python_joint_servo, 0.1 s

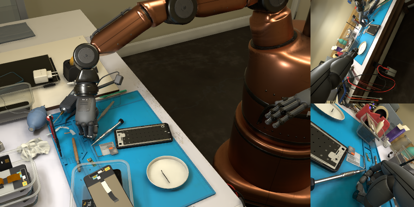R joints 46 68 8 31 18 53 -70, 569 -550 750, 1 10 -100, 98 21 3, 0, tips 15 31 90, 15 47 92, 6 37 58, -9 34 53. L joints 1 39 23 112 -56 6 0, 486 -43 867, 15 -3 -99, -47 88 -10, 24, tips 46 -87 62, 22 -120 81, 4 -128 85, -15 -121 82. Torso joints 15. Camera 1158 -187 1399, -75 -24 -62, -31 95 0
right.servo_j([0.809, 1.179, 0.135, 0.542, 0.319, 0.927, -1.214])
right.gripper.move(0.000)
right.move_thumb(0.015, 0.031, 0.090)
right.move_index(0.015, 0.047, 0.092)
right.move_middle(0.006, 0.037, 0.058)
right.move_ring(-0.009, 0.034, 0.053)
left.servo_j([0.024, 0.686, 0.405, 1.954, -0.980, 0.098, 0.001])
left.gripper.move(0.024)
left.move_thumb(0.046, -0.087, 0.062)
left.move_index(0.022, -0.120, 0.081)
left.move_middle(0.004, -0.128, 0.085)
left.move_ring(-0.015, -0.121, 0.082)
torso.move(0.015)

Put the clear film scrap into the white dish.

right.servo_j([0.810, 1.181, 0.134, 0.541, 0.319, 0.927, -1.215])
right.move_thumb(0.015, 0.034, 0.089)
right.move_index(0.016, 0.043, 0.090)
right.move_middle(0.006, 0.037, 0.057)
right.move_ring(-0.009, 0.035, 0.050)
left.move_thumb(0.047, -0.087, 0.062)
left.move_ring(-0.015, -0.122, 0.082)
